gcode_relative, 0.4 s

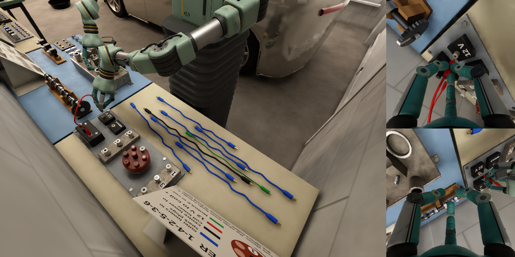R 457 -329 992, 37 27 -89, 72 52 45, 25, tips 0 -21 146, 18 10 147, -18 11 147. L 571 -155 923, 50 -5 -86, -85 14 -50, 6, tips 0 8 146, 11 -6 147, -11 -6 146. Base. Camera 733 536 1535, -46 -39 -80, -66 75 2

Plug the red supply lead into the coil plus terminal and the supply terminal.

T1 G91 G1 X-0.3 Y-0.3 Z0.0 A0.0 B0.0 C0.0 S25.3
T2 G91 G1 X4.5 Y-1.2 Z-5.2 A0.0 B0.0 C0.0 S9.8
